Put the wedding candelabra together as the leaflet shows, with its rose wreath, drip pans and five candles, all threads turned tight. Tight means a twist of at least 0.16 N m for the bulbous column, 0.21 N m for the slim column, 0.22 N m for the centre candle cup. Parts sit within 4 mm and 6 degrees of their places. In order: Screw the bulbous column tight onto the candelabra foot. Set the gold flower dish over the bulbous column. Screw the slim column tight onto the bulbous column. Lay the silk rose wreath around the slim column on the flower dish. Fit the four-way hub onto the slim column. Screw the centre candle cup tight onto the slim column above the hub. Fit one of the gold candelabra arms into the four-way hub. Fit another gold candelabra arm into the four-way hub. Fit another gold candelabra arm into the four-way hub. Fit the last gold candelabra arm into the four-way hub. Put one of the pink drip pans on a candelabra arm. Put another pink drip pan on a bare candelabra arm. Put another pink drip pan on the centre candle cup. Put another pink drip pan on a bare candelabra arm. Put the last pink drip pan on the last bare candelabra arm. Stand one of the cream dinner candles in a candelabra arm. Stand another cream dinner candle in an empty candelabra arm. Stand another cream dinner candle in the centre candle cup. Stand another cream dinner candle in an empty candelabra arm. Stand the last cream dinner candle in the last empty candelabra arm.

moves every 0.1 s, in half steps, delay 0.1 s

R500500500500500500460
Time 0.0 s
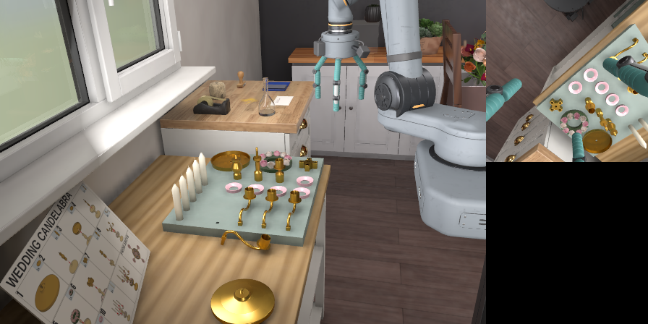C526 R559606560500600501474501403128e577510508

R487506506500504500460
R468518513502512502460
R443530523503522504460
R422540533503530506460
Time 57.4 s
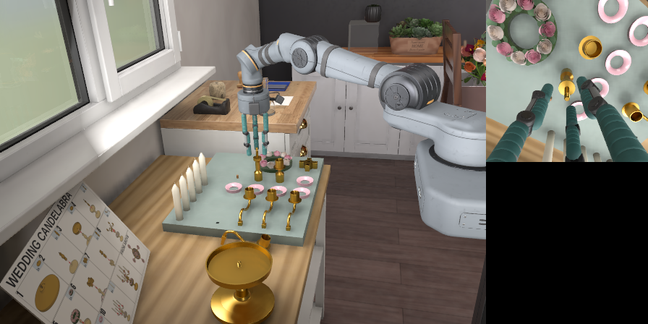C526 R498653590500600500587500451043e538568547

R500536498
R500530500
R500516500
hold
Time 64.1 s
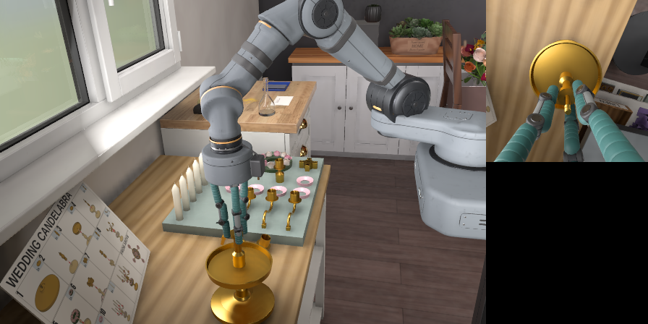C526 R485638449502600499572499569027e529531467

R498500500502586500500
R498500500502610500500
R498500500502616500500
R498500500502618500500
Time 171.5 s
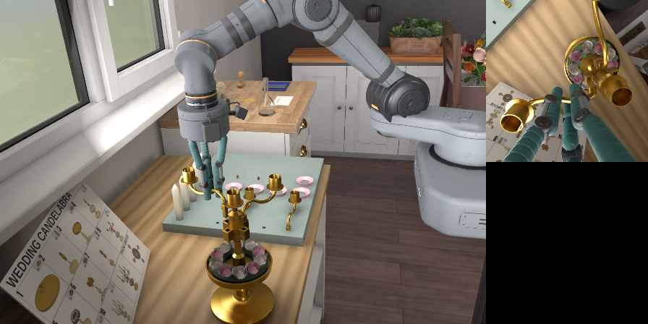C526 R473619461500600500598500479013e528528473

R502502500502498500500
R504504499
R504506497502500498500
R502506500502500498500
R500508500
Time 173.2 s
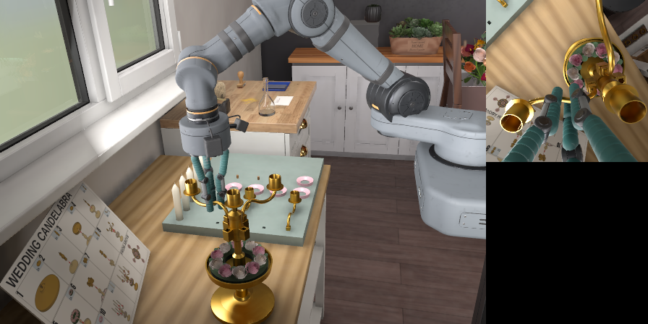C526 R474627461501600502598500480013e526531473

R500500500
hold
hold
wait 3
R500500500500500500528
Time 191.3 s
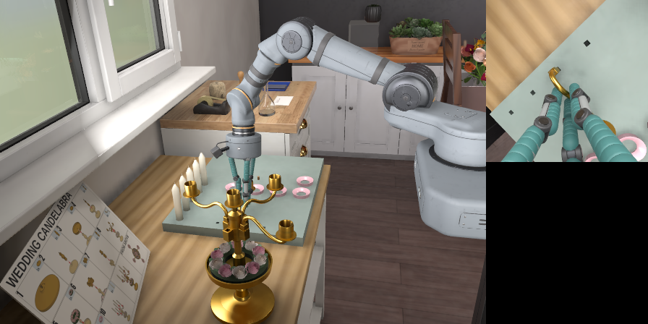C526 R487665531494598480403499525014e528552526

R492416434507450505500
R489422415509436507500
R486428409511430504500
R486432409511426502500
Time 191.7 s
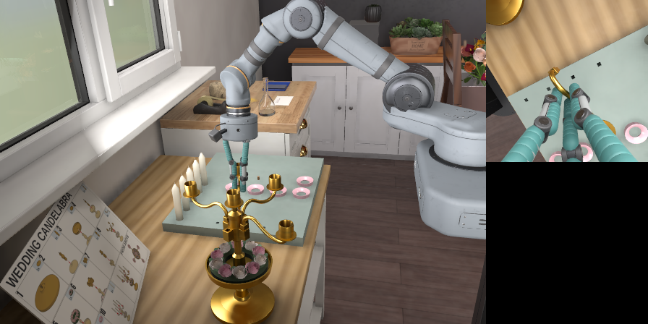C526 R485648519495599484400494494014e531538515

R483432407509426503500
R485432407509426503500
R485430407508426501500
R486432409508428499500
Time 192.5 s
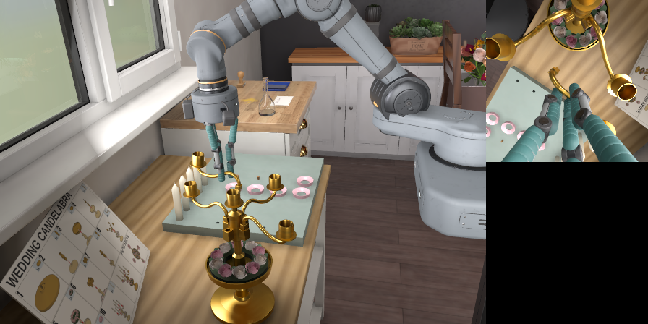C526 R478617479503600498462499408014e532525484

R486432409505426493500
R486434409505428493500
R484434409505428491500
R484436409504428489500
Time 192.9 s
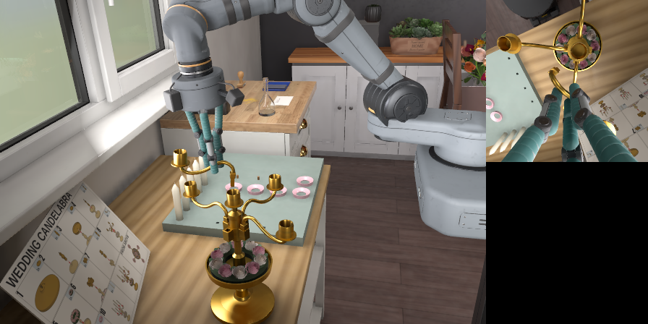C526 R475601459506600504516503401014e528526469

R484448409502428489500
R485490417502436489500
R489538431503446491500
R492582461501468494500
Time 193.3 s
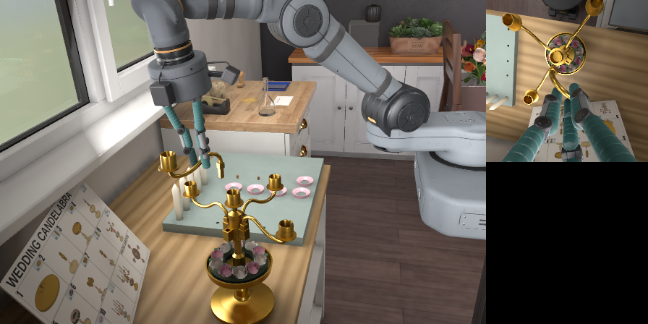C526 R472592440510599510564502423014e519532449

R496602488500488498500e494526511
R501594504
R503574506
R507550509
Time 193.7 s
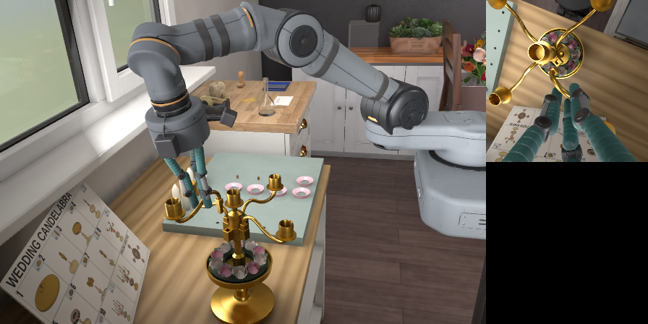C526 R471611435512598514575501434014e517538447

R512532512
R508514511
hold
hold
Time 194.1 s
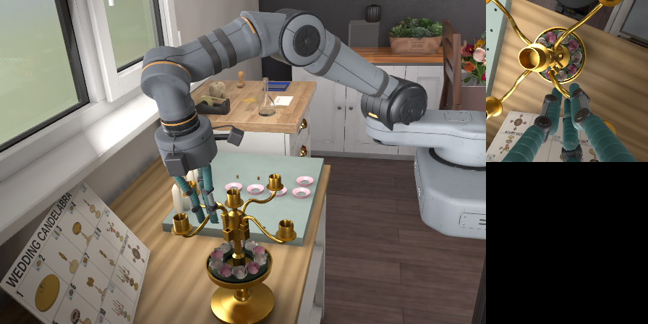C526 R473619437511599513575501434014e518539451

hold
R500500502
R503502506
R505506505502500502500
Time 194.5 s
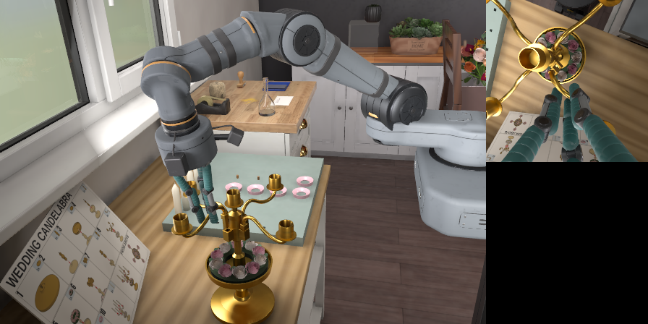C526 R473619437511599513575500434014e518539451

R505508503
R502506502
R500506502
R500508500
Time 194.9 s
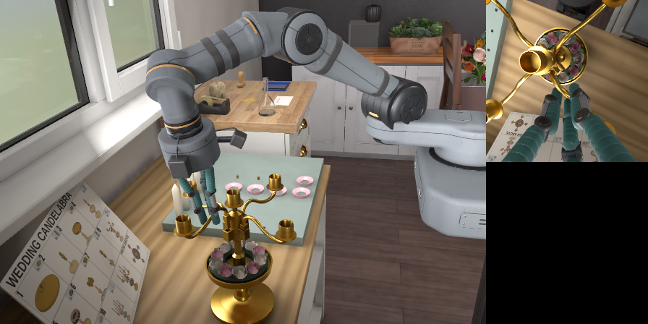C526 R474620438510598514575502434014e519538451

R500510500
R500510500
R500510500
R500510500
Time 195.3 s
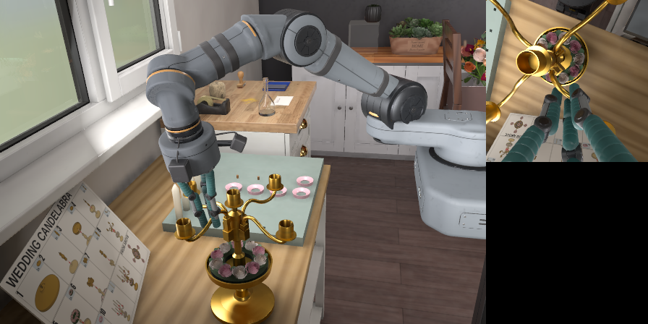C526 R474622438510598514575502434014e519539452

R500510500
R500510500
R500510500
R500510500
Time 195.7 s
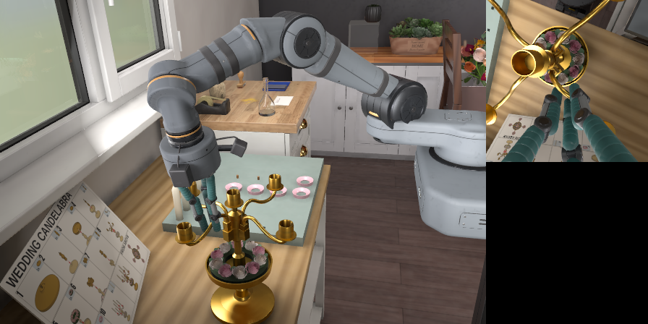C526 R474624438510598514575502434014e519540452

R500510500
R500510500
hold
R500500500
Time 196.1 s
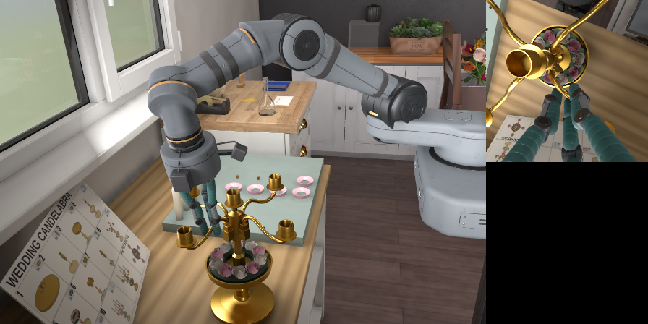C526 R474626438510598514575502434013e518541451

hold
hold
hold
hold
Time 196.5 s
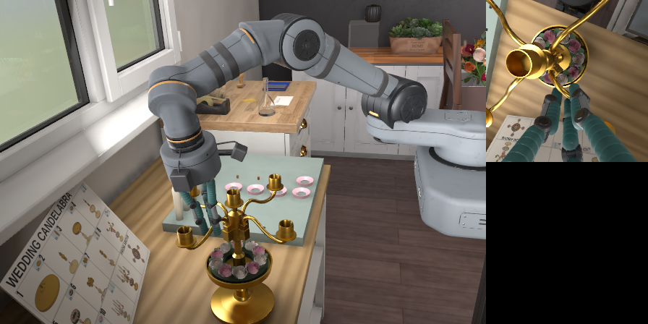C526 R474626438510598514575502434013e518541451

hold
R500500500500500500540
R500500500500500500540
R500500500500500500540
R500500500500500500540
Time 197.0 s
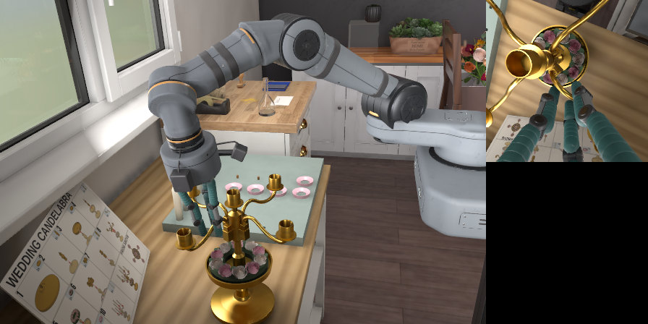C526 R474626438510598514575502434026e518541451

R500500500500500500537
hold
hold
hold
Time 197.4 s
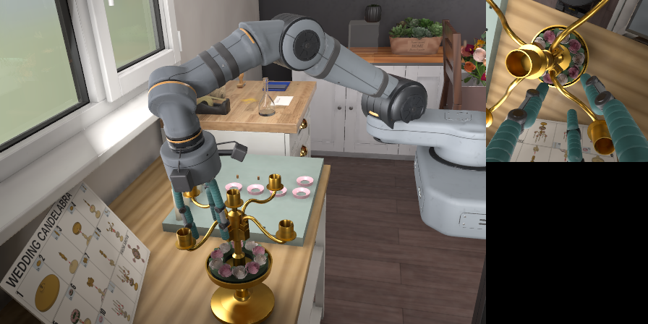C526 R474626438510598514575502434061e518541451

hold
hold
R500492500
R500472500
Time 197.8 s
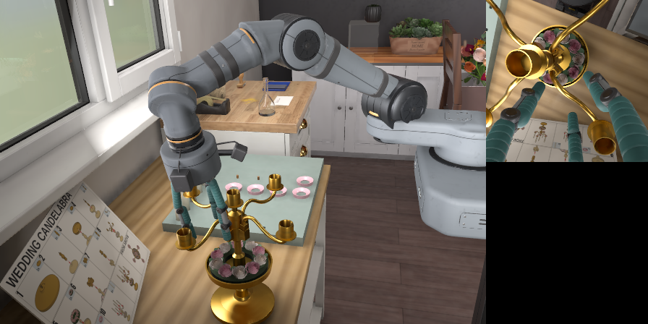C526 R474626438510598514575502434067e518541451

R500446500
R500420500
R501406508
R506412536500502500500
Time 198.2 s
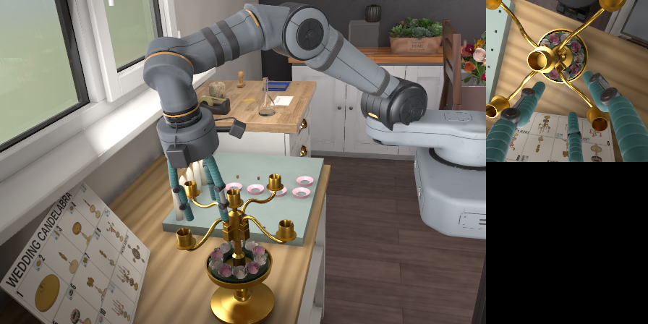C526 R474612438510599514575502434067e520536451

R511434567498502500500
R515482597498502500500
R518524615498502502500
R520546616496500503500
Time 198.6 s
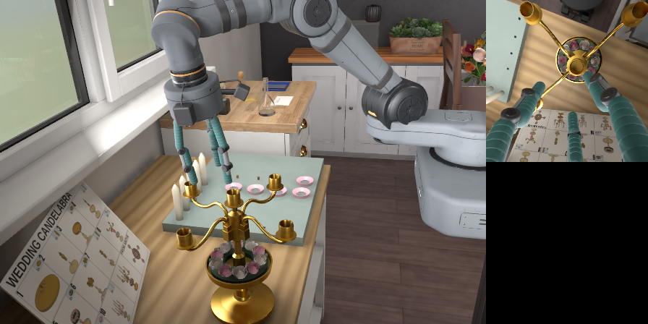C526 R476603455509599512574502433067e525529460

R520548612496502501500
R518546613496502501500
R518546613496502503500e522502577
R518548615497502505500e522506577
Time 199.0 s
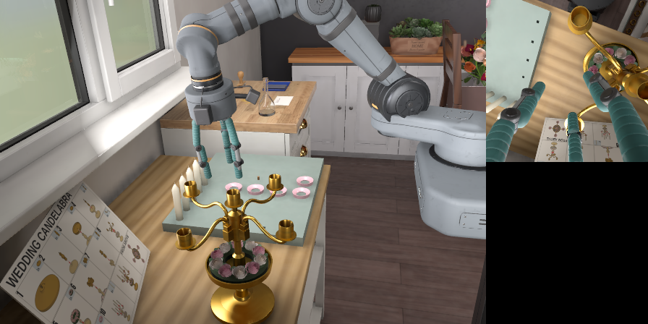C526 R480614480508599510573501432067e531526478

R518548615497502505500
R518548613496502503500
R517548611496500503500
R518546613496500503500
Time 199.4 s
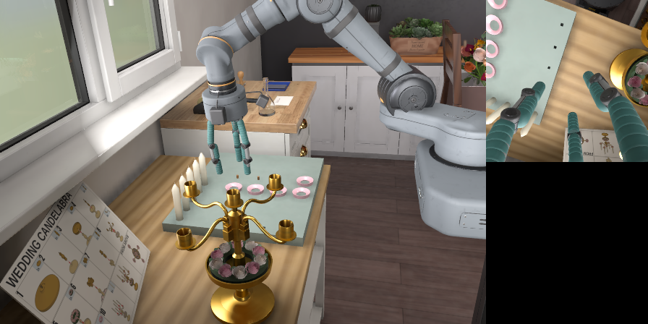C526 R485625505505600507573501431067e534528494

R520546614496502503500
R518548615497502505500
R516548613497502505500
R516548613
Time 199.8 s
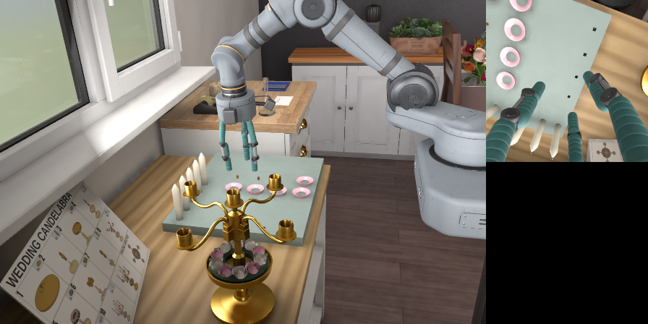C526 R489635530504600504572500431067e536533510

R516548613499502504500
R518548613497502505500
R517550611
R514562603499502504500
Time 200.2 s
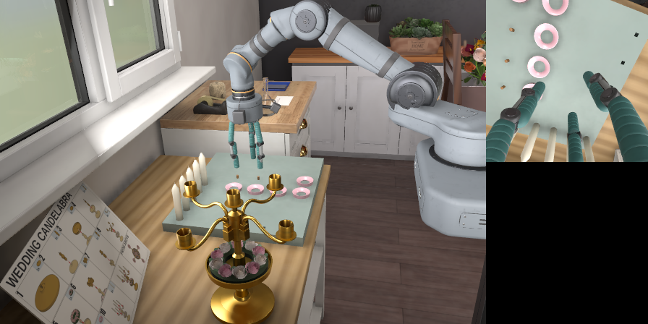C526 R493646555502600501571499430067e536542526

R511576583499502504500
R506588548
R501586516
R496566501
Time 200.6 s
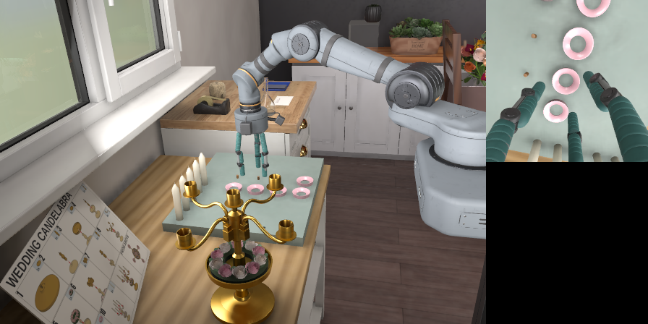C526 R496664569501600499571499429067e536558539

R498542498
hold
R498504498
hold
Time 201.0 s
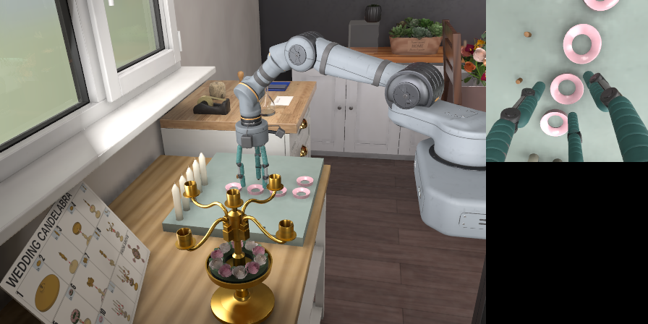C526 R495671570500600500571500429067e534564540

R500500498
R500504500
R500516500
R500526500e501526504
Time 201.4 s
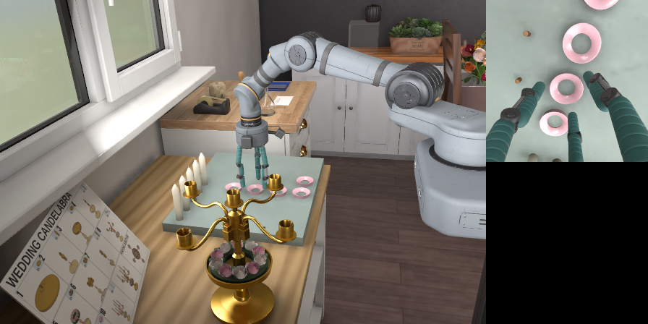C526 R495672569500600500571500429067e534564540

R498528500500498500500
R500522502
hold
hold
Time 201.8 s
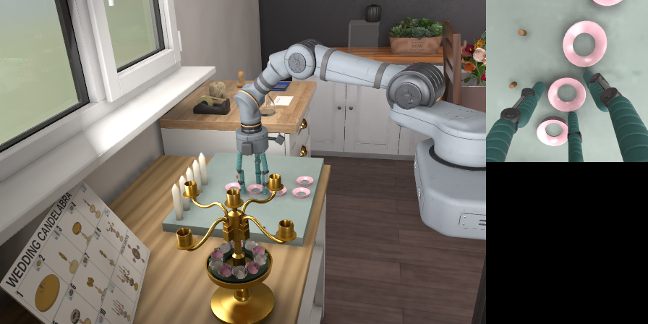C526 R495677570500600500571500430067e534569540

hold
R500500500500500500478
hold
hold
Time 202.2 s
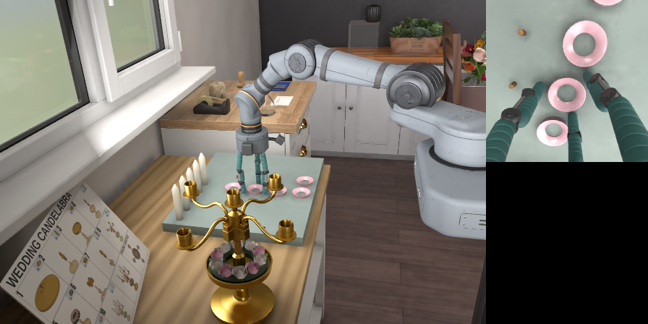C526 R495677569500600500571500430064e534569540

hold
hold
hold
hold
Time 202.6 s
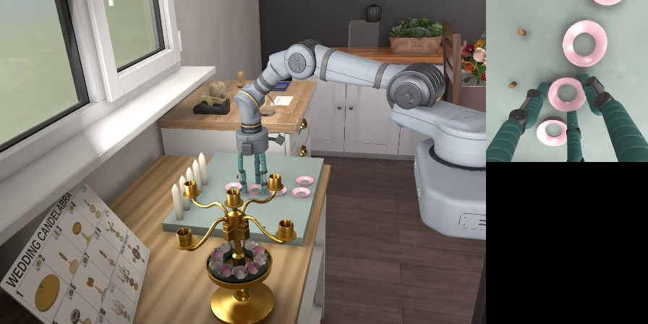C526 R495677569500600500571500430054e534570540

R500484500
R500460500
R499430496
R498408488
